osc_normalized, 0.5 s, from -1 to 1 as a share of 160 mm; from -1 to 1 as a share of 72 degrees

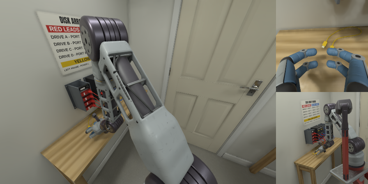R 807 74 867, 73 30 -62, 38 -92 -1, 23, tips 18 -19 130, 18 19 130, -18 19 131, -18 -19 130. Base. Camera 276 132 1414, 65 -56 -51, -65 -76 0

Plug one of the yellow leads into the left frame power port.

[0.407, 0.116, -0.109, 0.018, -0.043, 0.010, 0.61, 0.000, 0.000, 0.000, 0.000, 0.000, 0.000, 0.000, 0.000, 0.000, 0.000, 0.000, 0.000, 0.000, 0.000, 0.000]
